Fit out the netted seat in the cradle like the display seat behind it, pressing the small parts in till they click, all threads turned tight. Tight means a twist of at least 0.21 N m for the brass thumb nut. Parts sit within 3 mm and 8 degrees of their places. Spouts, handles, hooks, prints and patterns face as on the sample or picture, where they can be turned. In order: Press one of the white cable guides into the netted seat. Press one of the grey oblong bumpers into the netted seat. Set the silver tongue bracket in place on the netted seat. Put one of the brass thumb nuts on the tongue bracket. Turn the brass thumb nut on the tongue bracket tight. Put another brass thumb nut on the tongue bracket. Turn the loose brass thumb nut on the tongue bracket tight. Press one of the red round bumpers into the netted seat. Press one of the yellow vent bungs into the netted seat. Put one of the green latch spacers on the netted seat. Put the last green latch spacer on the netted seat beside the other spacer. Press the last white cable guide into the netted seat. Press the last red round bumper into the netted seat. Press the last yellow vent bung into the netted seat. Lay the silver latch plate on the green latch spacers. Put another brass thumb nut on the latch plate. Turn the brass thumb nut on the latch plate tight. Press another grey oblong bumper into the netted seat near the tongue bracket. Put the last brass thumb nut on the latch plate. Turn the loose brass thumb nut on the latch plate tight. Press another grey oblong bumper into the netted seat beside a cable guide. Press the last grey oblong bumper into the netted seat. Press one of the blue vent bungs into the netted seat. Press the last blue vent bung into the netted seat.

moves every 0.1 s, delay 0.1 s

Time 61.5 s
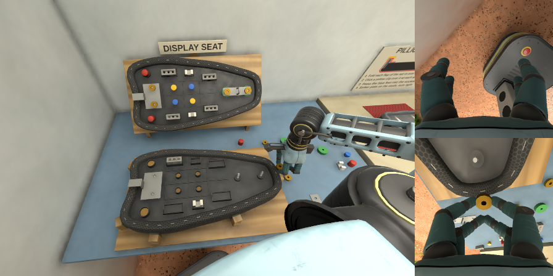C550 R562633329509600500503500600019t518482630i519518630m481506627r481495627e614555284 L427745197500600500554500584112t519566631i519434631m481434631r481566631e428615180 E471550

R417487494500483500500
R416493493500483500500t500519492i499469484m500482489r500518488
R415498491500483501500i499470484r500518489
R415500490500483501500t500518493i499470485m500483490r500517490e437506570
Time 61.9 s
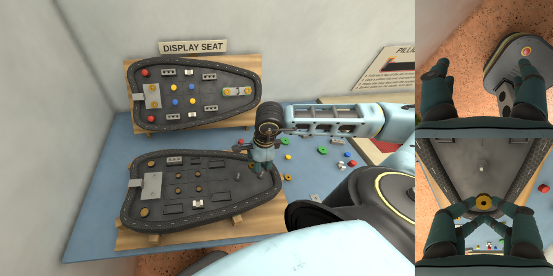C550 R535630328509600501484500599019t518482630i519518630m481506627r481495627e602557307 L427745197500600500554500584112t519566631i519434631m481434631r481566631e428615180 E471550

R415501489500483501500i499470485e430505563
R415501487500483501500i499470485e422503555
R416501485500483501500i499471485
R416501483500482501500i499471485
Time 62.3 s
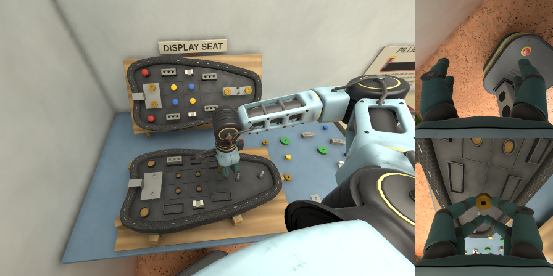C550 R511630325509600503468500595020t518482630i519517630m481506627r481495627e584558323 L427744197500600500554500584112t519566631i519434631m481434631r481566631e428615180 E471550

R417502481500482501500i499471486m500484491r500516490
R417502480500483501500i499471486
R417502480500483502500i498472486
R417502480500483502500i498472486r500516491
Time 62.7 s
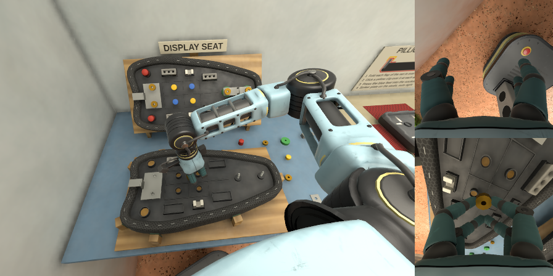C550 R481631319509600504448501585020t518482630i519518630m481506627r481495627e550561333 L427744197500600500554500584112t519566631i519434631m481434631r481566631e428615180 E471550

R421502481500483502500t501517493i498472486
R429502483500485501500i498472486r500515491
R445507486500488501500t500517494i498472486m500485491
R464516491i498472486
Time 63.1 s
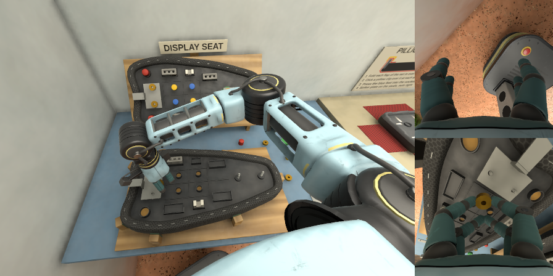C550 R458632313508600505434501575020t519482630i519518630m481506627r481495627e527563329 L427745197500600500554500584112t519566631i519434631m481434631r481566631e429615180 E471550

R482521495i498472486
R493521498i498473486
R499515500t500516494i498474487m500486492r500514492
R500509500i498474488m500487493r500513492
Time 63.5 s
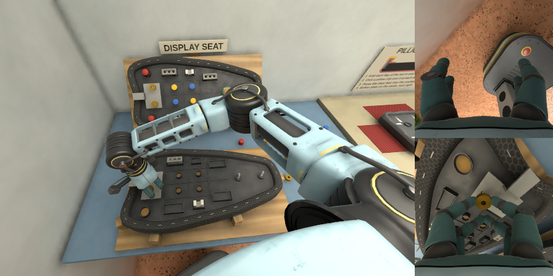C550 R453638312507600506432501573020t519482630i519517630m481506627r481495627e521566327 L427744197500600500554500584112t519566631i519434631m481434631r481566631e429615180 E471550

Rt500515494i498475488r500513493
Rt500515495i498475489m500488494
Ri498476489r500512494
Ri498476489
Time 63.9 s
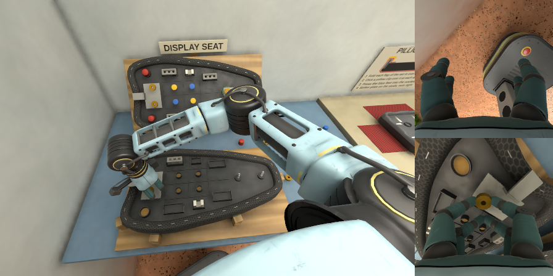C550 R453639312507600506432500573020t519481630i519517630m481506627r481495627e521567327 L427744197500600500554500584112t519566631i519434631m481434631r481566631e429615180 E471550

Rt500514495i498477490r500511494
Ri498478490m500489494
Rt500513496i498479491m500490495r500510495
Ri498479491m500491496r500509495
R502500500t500512496i498479492
R503499500i498480492m500492496r500508496
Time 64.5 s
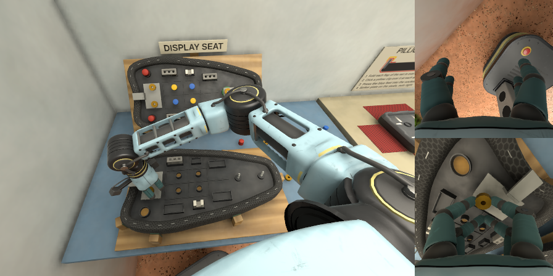C550 R453639312507600506432500573020t519481631i519517630m481506627r481495627e521567327 L427744197500600500554500584112t519566631i519434631m481434631r481566631e429615180 E471550

Rt500511496i498481492r500507496
Ri497482492m500493496
R502500499i497482493m500494497r500506497
Ri497483493
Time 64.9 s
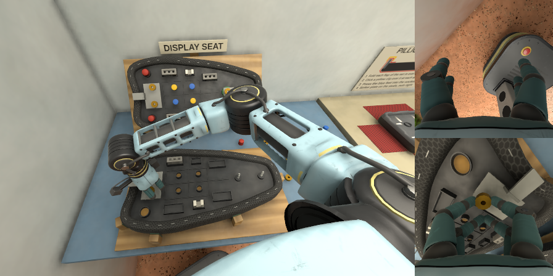C550 R453639312507600506432500573020t519481631i519518630m481506627r481494627e522567327 L427744197500600500554500584112t519566631i519434631m481434631r481566631e429615180 E471550

Ri497482492m500493496
Ri497481492r500507496
R501500500i497481492
R502501501t500512496i497481492m500492497r500508496
R502503500t500513496i497480491m500491496r500509496
R502504500i497479491
R501506500i497479491
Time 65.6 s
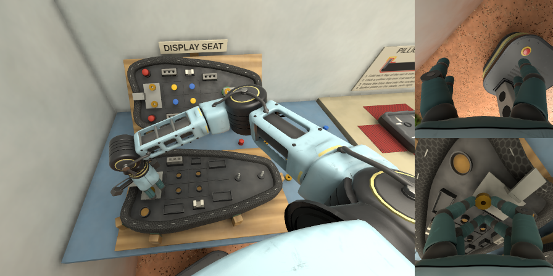C550 R453640312507600506432500573020t519481631i519517630m481506627r481494627e522567327 L427744197500600500554500584112t519566631i519434631m481434631r481566631e429615180 E471550

R501506500t500512496i497480492m500492496r500508496
R501506500t500511496i497482492m500493496r500507496
R501506499t500510496i497483493m500494497r500506497
Rt500510497i497483494m500495498
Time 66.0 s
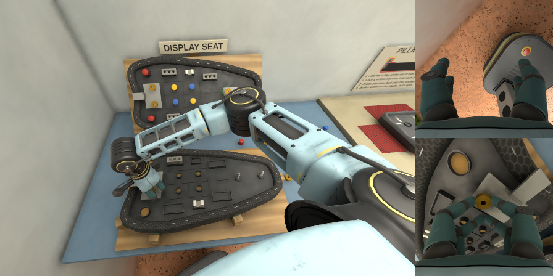C550 R453642313507600506432500573020t519481631i519517630m481506627r481494627e522568327 L427744197500600500554500584112t519566631i519434631m481434631r481566631e429615180 E471550

Ri497483493m500494497
Rt500512496i497481492m500492496r500508496
Ri497481492
Ri497481492
Ri497481492
R502500499500506500500t500506498i498490496m500496498r500504498
R503500498500517500500t500499500i500499500m500501500r500499500
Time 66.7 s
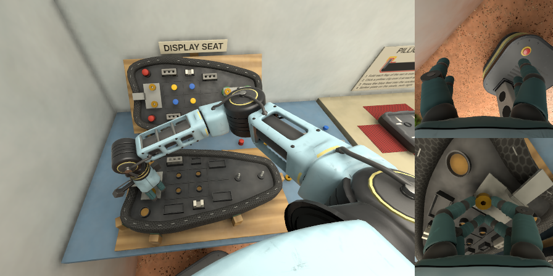C550 R453643312507600506433500574021t518481631i519518630m481506627r481494627e522569327 L427744197500600500554500584112t519566631i519434631m481434631r481566631e429615180 E471550

R504499495500533500500t500501500i500499500m500499500r500501500
R505499493500550500500t500501500i500499500m500499500r500501500
R505500491500562500500
R504500490500569500500
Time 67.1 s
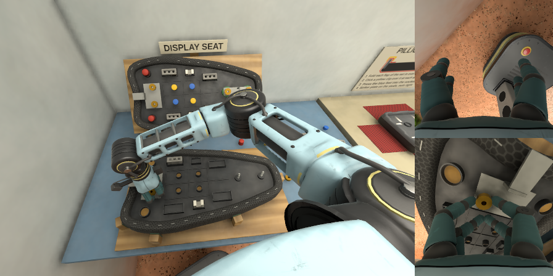C550 R454643311508600503465500594024t518480631i519520631m481507628r481493628e522570327 L427744197500600500554500584112t519566631i519434631m481434631r481566631e429615180 E471550

R502500490500571500500
R499500490501572500500i500497499
R497500490501572500500i500496498
R496500491500572500500
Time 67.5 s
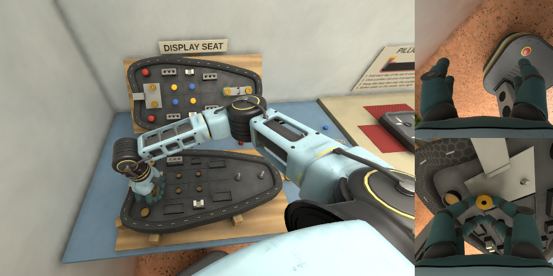C550 R454643307507600496551500586024t518480631i519520631m481507628r481493628e523574326 L427744197500600500554500584112t519566631i519434631m481434631r481566631e429615180 E471550

R494499492500572500500t500502499i500495498
R493500494500572500500i500494499
R493499496500567500500
R494499497500556500500i500494499
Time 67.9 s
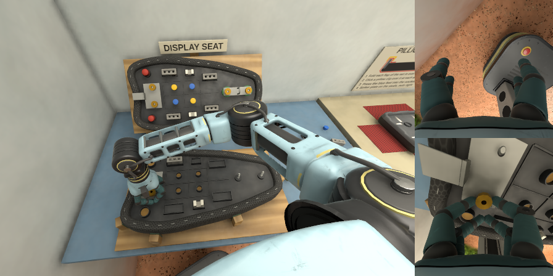C550 R452643305502600492597500523023t518480631i519519631m481507628r481493628e524577325 L427744197500600500554500584112t519566631i519434631m481434631r481566631e429615180 E471550

R497499498500531500500t500494500i500502499m500512501r500488501
R502500499500497500500t500493500i500504499m500514502r500485502
R506500500500467500500t500493500i500506500m500514503r500485503
R509500502500445500500t500499500m500509502r500490502
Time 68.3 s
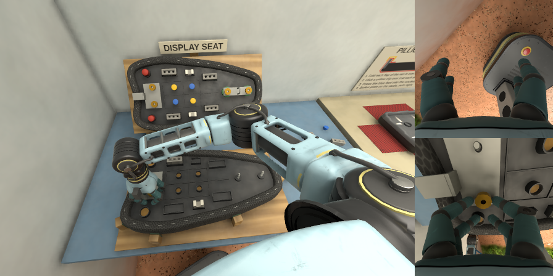C550 R451643305501600491600500504031t518474631i519522630m481517629r481483629e525578325 L427744197500600500554500584112t519566631i519434631m481434631r481566631e428615180 E471550

R510499504500434500500i500502501
R509499506500429501500m500503501
R509499507500428500500
R507499508500427500500r500499500
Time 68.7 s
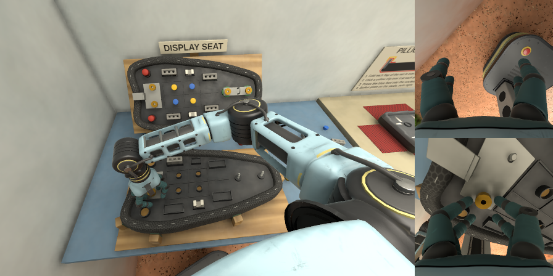C550 R454643307506600495565500576034t518474631i519525631m481524631r481476631e524574326 L427744197500600500554500584112t519566631i519434631m481434631r481566631e429615180 E471550

R505499508500430500500t500504500i500495500m500495500r500504500
R503499508500436500500
Rt500504500i500495500m500494500r500504500
R502500501500495500500t500504500i500499500m500497500r500504500
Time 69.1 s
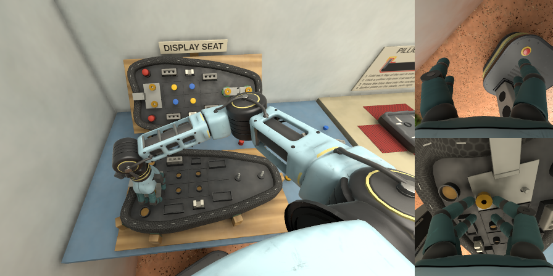C550 R455643309508600500504500600028t518478631i519521631m481520631r481479631e523572327 L427744197500600500554500584112t519566631i519434631m481434631r481566631e429615180 E471550

R501500496500529500500t500502500m500499500r500500501
R499500492500553500500t500507498i500485495m500486495r500513496
R497500491500565500500t500518492i500469485m500471485r500528486
R496500491500571500500t500527487i500459475m500462475r500538476
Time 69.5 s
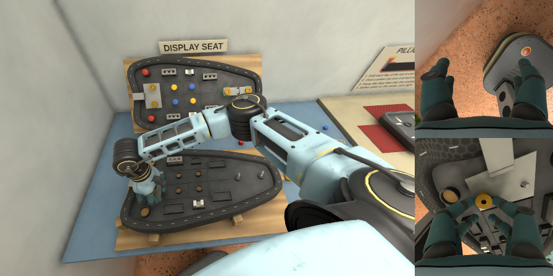C550 R454643308508600497542500591021t518481630i519518631m481507627r481491628e523573326 L427744197500600500554500584112t519566631i519434631m481434631r481566631e428615180 E471550

R494499492500572500500t500523489i500464479m500476484r500524484
R493499493500573500500t500521491i500467483m500481489r500519489
R492499495500570500500t501519492i500470485m500484491r500516491
R492499497500565501500t501517494i500472487m500486493r500514493
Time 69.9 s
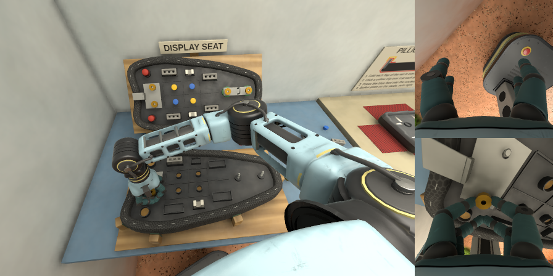C550 R452643305503600492595500532020t518482630i519518630m481504626r481494626e524576326 L427744197500600500554500584112t519566631i519434631m481434631r481566631e429615180 E471550

R495499498500541501500t500509497i500485494m500493496r500508496
R501499499500505500500t499500500i500499500m500500499r500501500
R506499500500471500500t499498500i500502500m500502500r500498500
R509499501500447500500t500496500i500504500m500503500r500496500
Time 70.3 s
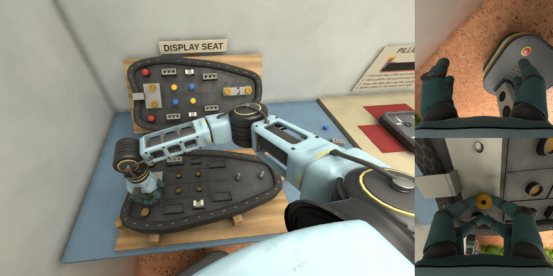C550 R451643305501600491599500511024t518480630i519520631m481506626r481492627e525577325 L427744197500600500554500584112t519566631i519434631m481434631r481566631e428615180 E471550

R510499503500435500500t500497500m500503500r500496500
R510499505500429500500t500498500m500503500
R509500507500428500500i500502500m500509502r500493501
R507500509500427500500m500512503r500490502
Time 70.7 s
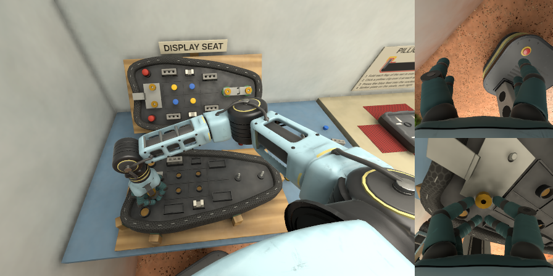C550 R454643306506600494572500569030t518477630i519523631m481509627r481489627e524575326 L427744197500600500554500584112t519566631i519434631m481434631r481566631e428615180 E471550

R505500509500430500500t501503501i500496500m500508504r500494504
R503499509500435500500
R502499505500459500500t501504501
R501499500500495500500t500503499i500495499m500496499r500504499
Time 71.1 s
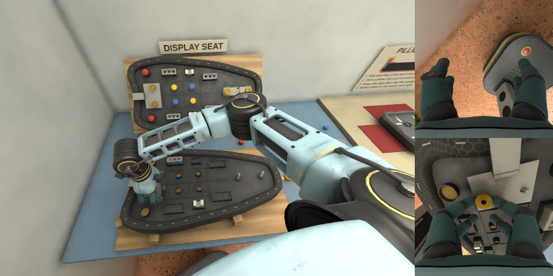C550 R455643310508600500499500600025t519479631i519520631m481518631r481481631e523571327 L427744197500600500554500584112t519566631i519434631m481434631r481566631e429615180 E471550

R501500495500529500500t500513495i500479492m500480492r500520492
R500500492500553500500t500522490i500467483m500469483r500532483
R498499491500566500500i500467482
R496499491500571500500t500519492i500471485m500484491r500516491
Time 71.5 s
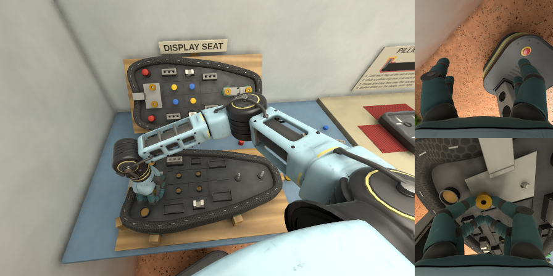C550 R455643308508600497542500591020t519482630i519518630m481505626r481495626e523573326 L427744197500600500554500584112t519566631i519434631m481434631r481566631e429615180 E471550

R494499492500572500500t500516494i500475489m500488495r500512494
R493499493500573501500t500514496i500478491m500491497r500509496
R492499495500570501500t500512496i500481492m500494497r500506497
R492499497500565500500t500510497i500484494m500496498r500504498
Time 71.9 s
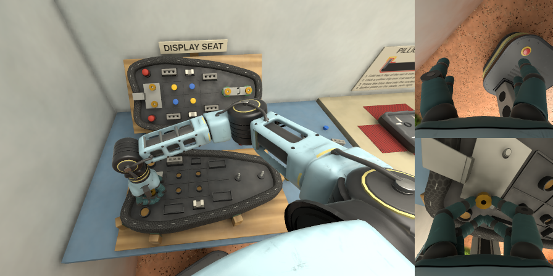C550 R452643305503600492595500532020t519482630i519518631m481505627r481494627e524576326 L427744197500600500554500584112t519566631i519434631m481434631r481566631e429615180 E471550

R495499498500541500500t500505498i500491497m500498499r500502499
R500499499500505500500t500500499i500499500m500499500r500501500
R506499500500471500500t500498500i500502500m500502500r500498500
R509499502500447500500t500496500i500504500m500504500r500497500
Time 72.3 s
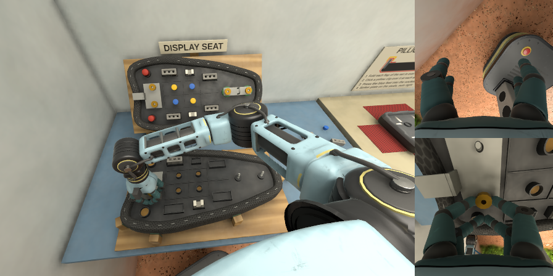C550 R451643305501600491599500511024t519480630i519520631m481507627r481492628e524577325 L427744197500600500554500584112t519566631i519434631m481434631r481566631e428615180 E471550

R510500504500435500500t500494500i500506499m500511501r500489501
R510500505500429500500t500493501i500506500m500513503r500487503
R509500507500428500500t500498501i500503500m500513503r500488503
R507499508500427500500r500491502
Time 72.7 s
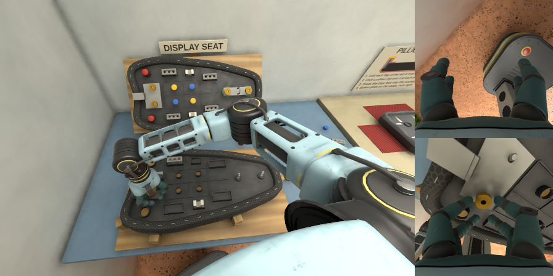C550 R454643307507600495565500576036t519473631i519525631m481519629r481481630e524574326 L427744197500600500554500584112t519566631i519434631m481434631r481566631e429615180 E471550

R505499508500430500500t500505500i500496500m500499502r500501501
R503499508500435500500t500506500m500498501
R502500505500459500500t500506500i500496501m500497501
R502500501500495500500t500505500i500496500m500498500
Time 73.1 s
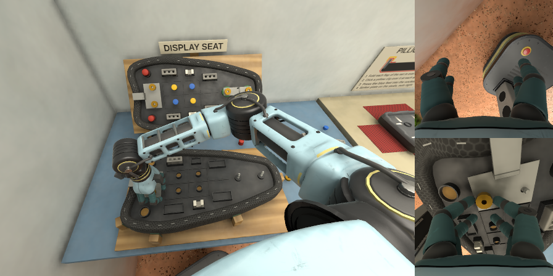C550 R455643309508600500499500600026t519479631i519522631m481519631r481481631e523571327 L427744197500600500554500584112t519566631i519434631m481434631r481566631e429615180 E471550

R501500496500530500500t500503499i500496499m500496499r500504499
R500499492500553500500t500510496i500485495m500485494r500514495
R498499491500565500500t500515494i500477491m500477490r500522491
R496499491500571500500i500479492m500481492r500518492
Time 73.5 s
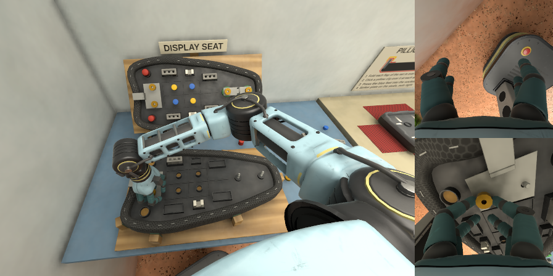C550 R455643308508600497533500594021t519482631i519519631m481511628r481489629e523572327 L427744197500600500554500584112t519566631i519434631m481434631r481566631e429615180 E471550

R494499492500573500500i500481493m500491497r500509497
R493499494500573501500t500510497i500487495m500497499r500503499
R492499496500570501500t500507498i500490497m500501501r500500501
R492499497500564500500t500506499i500493498m500503501r500497501
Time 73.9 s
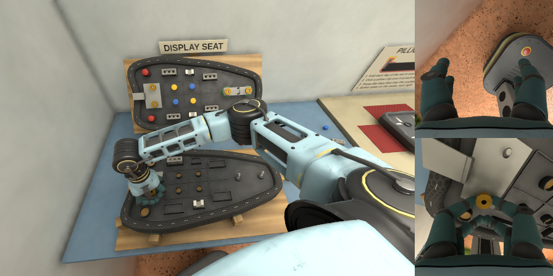C550 R452643305503600492595500532021t518482631i519519631m481506627r481493628e524576326 L427744197500600500554500584112t519566631i519434631m481434631r481566631e429615180 E471550

R494499499500550500500t500505499i500495499m500504502r500496502
R497499499500531500500t500504499i500497499m500505502r500495502
Rt500503499i500497499m500505502r500495502
Ri500498499m500504501r500496501
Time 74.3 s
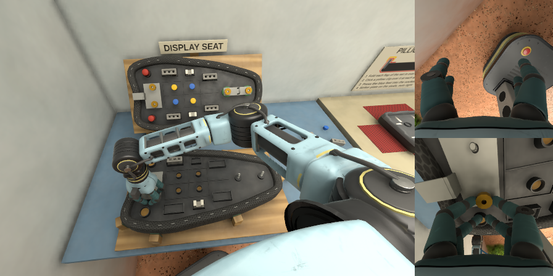C550 R450643305499600492599500490023t518481631i519520631m481510629r481489629e525577325 L427744197500600500554500584112t519566631i519434631m481434631r481566631e429615180 E471550

Rt500502499m500503501r500497501
Rm500503501
R502500500500497500500t500502500i500499500m500502501
R504500500500483500500t500501500m500499500r500500499
R506499500500466500500t500499500i500501500m500500499
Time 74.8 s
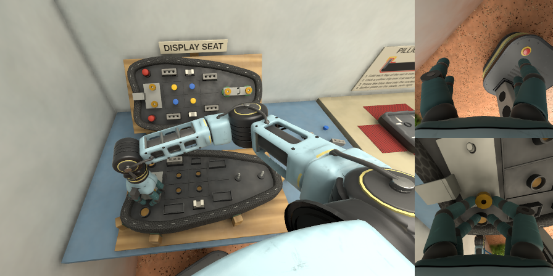C550 R450643305499600491599500488024t518480631i519520631m481514630r481486630e525577325 L427744197500600500554500584112t519566631i519434631m481434631r481566631e429615180 E471550

R508499501500449500500t500497500i500503500m500502499r500497500
R510499502500437500500t500495500i500506500m500505500r500495501
R510500504500431500500t500495500i500506500m500509501r500491501
R510500506500428500500t500497500i500503500m500508501r500492501
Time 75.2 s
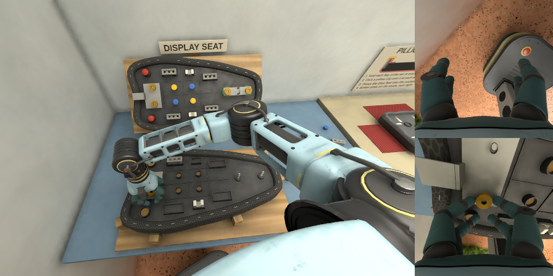C550 R452643305504600492590500545031t518476631i519524631m481517630r481483630e524575326 L427744197500600500554500584112t519566631i519434631m481434631r481566631e429615180 E471550

R508499508500427500500t500499500i500500499m500506501
R506499509500428500500t500506500i500495500m500497501r500503501
R504499509500433500500m500496500r500505500
R503500507499444500500t500506500i500496500
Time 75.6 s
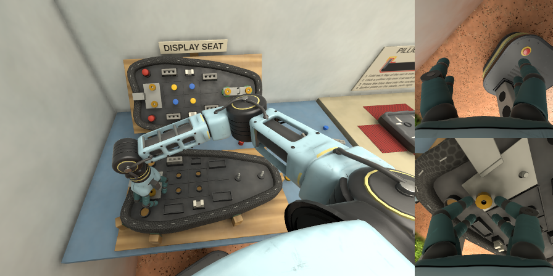C550 R455643308508600498529500596030t518477631i519524631m481521631r481479631e523571326 L427744197500600500554500584112t519566631i519434631m481434631r481566631e429615180 E471550

R502499503500477500500i500495500m500498500
R501500498500512500500t500506498i500492498m500492498r500508498
R500500494500543500500t500511496i500484495m500484494r500516494
R499500491500560500500t500511495i500485494m500484494r500516494
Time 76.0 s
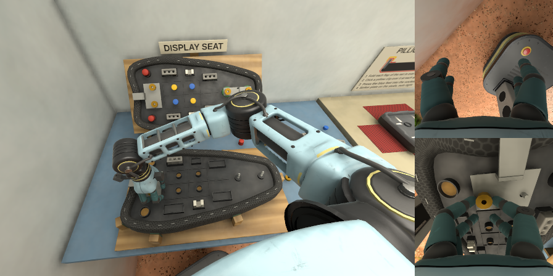C550 R455643309508600499508500600022t518481631i519520631m481515630r481485630e523571327 L427744197500600500554500584112t519566631i519434631m481434631r481566631e429615180 E471550

R497499491500569500500t500510497i500487496m500491497r500509497
R495499491500572500500t500507498i500491497m500500501r500500501
R493499493500573500500t500505499i500493498m500503502r500497502
R492499494500572500500t500504499i500495499m500504502r500496502
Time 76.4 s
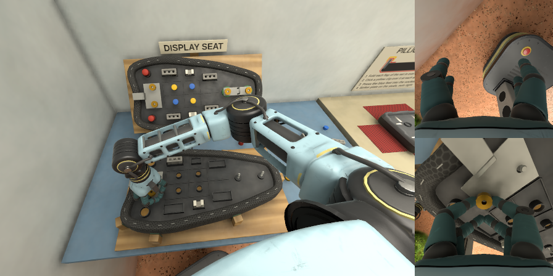C550 R453643306506600494574500567021t518482631i519519631m481507628r481493628e524574326 L427744197500600500554500584112t519566631i519434631m481434631r481566631e429615180 E471550

R492499496500567500500i500496499m500505501r500495501
R494499498500556500500t500503500i500497500m500503501r500497501
R498500499500524501500t500501500i500499500m500499500r500501500
R503500499500488501500t500499500i500501500m500498499r500502499
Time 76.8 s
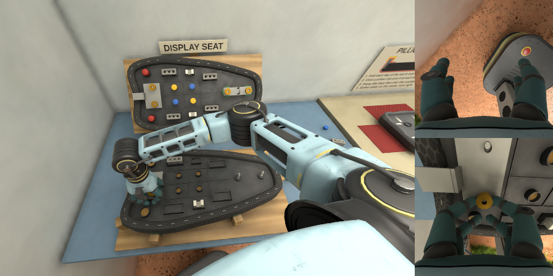C550 R451643305501600491600500502023t518481631i519520631m481512629r481489630e524577325 L427744197500600500554500584112t519566631i519434631m481434631r481566631e429615180 E471550

R508500501500457501500t500497499i500503499m500501499r500499499
R510499502500440500500t500495500i500505500m500504500r500496500
R510499504500431500500t500493500i500506500m500511502r500488502
R509499506500428500500t500496500i500502500m500512502r500488502
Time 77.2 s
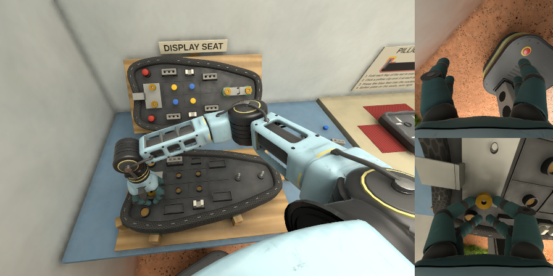C550 R452643305504600492590500545030t518477631i519524631m481513629r481488629e524575326 L427744197500600500554500584112t519566631i519434631m481434631r481566631e428615180 E471550

R508499508500427500500t500499500r500490502
R507500509500428500500t500505500i500495500m500500501r500500501
R505500509500433500500
R503500507500444500500t500505500i500495500r500504500
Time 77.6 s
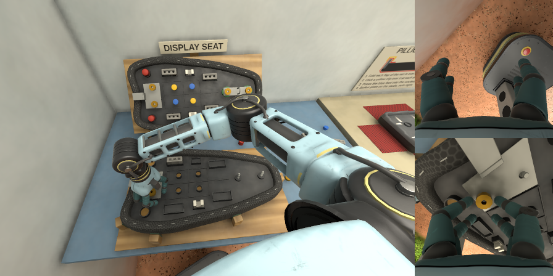C550 R454643308508600497538500592033t518476631i519524631m481522631r481478631e523572326 L427744197500600500554500584112t519566631i519434631m481434631r481566631e429615180 E471550

R501499503500477500500t500501500i500498500m500499500
R501499498500512500500t500510497i500486495m500486495r500515495
R500499493500543500500t500520492i500471487m500472487r500528486
R499500491500561500500t500524489i500465481m500467481r500533481
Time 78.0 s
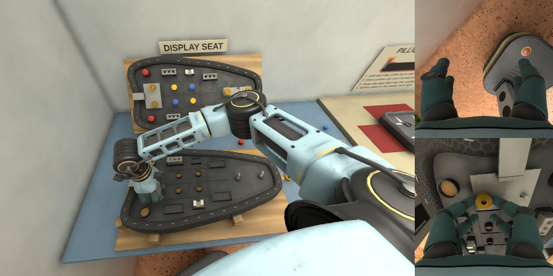C550 R455643309508600500503500600023t518481631i519520631m481517630r481484630e523571327 L427744197500600500554500584112t519566631i519434631m481434631r481566631e429615180 E471550

R497499491500569500500t501519492i500471486m500482490r500517490
R495499491500572500500t501514495i500477491m500490496r500510496
R493499493500573500500t500510497i500483494m500496499r500504499
R492499494500572500500t500508498i500487496m500499500r500501500
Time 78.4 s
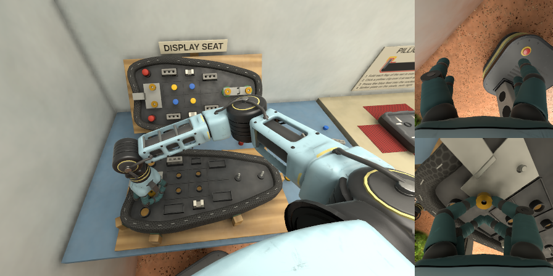C550 R453643306506600494575500567020t519482630i519519631m481506627r481495627e524574326 L427744197500600500554500584112t519566631i519434631m481434631r481566631e429615180 E471550

R492499496500567500500t500506499i500490497m500502501r500498501
R493499498500556500500t500504499i500493498
R498500499500524500500t500502499i500498499m500499500r500501500
R503500499500488500500t500499500i500501500m500500499r500500499
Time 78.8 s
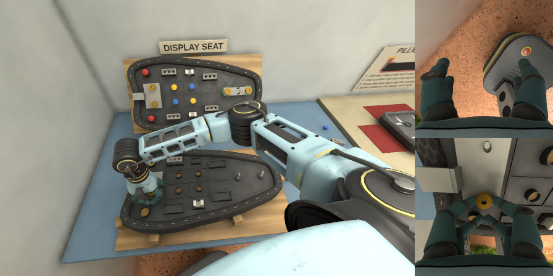C550 R451643305501600491600500508022t518481631i519519631m481508628r481493628e524576325 L427744197500600500554500584112t519566631i519434631m481434631r481566631e429615180 E471550

R507500501500457500500t500497500i500503500m500502500r500498500
R510499502500439501500t500495500i500505500m500505500r500495500
R510499504500431501500t500493500i500507500m500512502r500487502
R510499506500428500500t500497500i500503500m500513503r500486503
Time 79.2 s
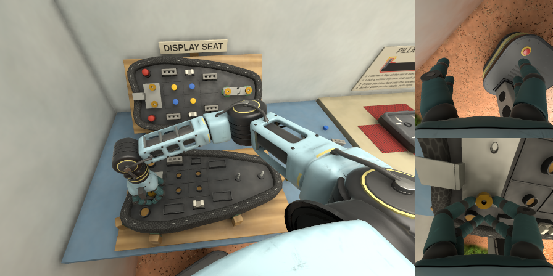C550 R452643305504600492589500545030t518477631i519523631m481511628r481490628e524574326 L427744197500600500554500584112t519566631i519434631m481434631r481566631e429615180 E471550

R508500508500428500500m500511503r500488503
R506500509500428500500t500505500i500495500m500501502r500499502
R504499509500433500500t500505500
R503499507500444500500t500505500i500495500
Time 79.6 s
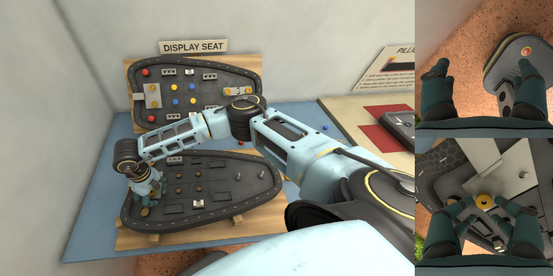C550 R455644308508600497529500596030t518477631i519524631m481521631r481479631e523571327 L427744197500600500554500584112t519566631i519434631m481434631r481566631e429615180 E471550

R502499503500477500500t500501500i500499500r500501500
R501500498500512500500t500508497i500487496m500487495r500512495
R500500493500543500500t500516494i500476490m500476489r500524489
R499500491500560500500t500520491i500470485m500471485r500529485
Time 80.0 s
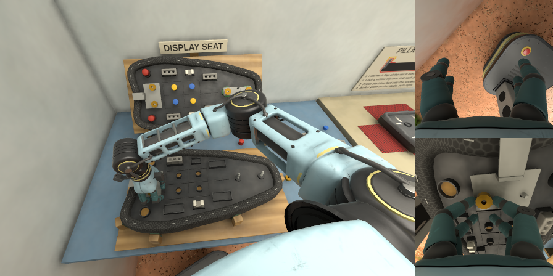C550 R455643309508600500503500600024t518480631i519520631m481516631r481483630e523570327 L427744197500600500554500584112t519566631i519434631m481434631r481566631e429615180 E471550

R497499491500569500500t500518492i500473487m500482490r500518490
R495499491500572500500t500515495i500477490m500489495r500511495
R494499493500573500500t500512496i500480492m500492497r500508497
R493499494500572500500t500511497i500482494m500494498r500506498
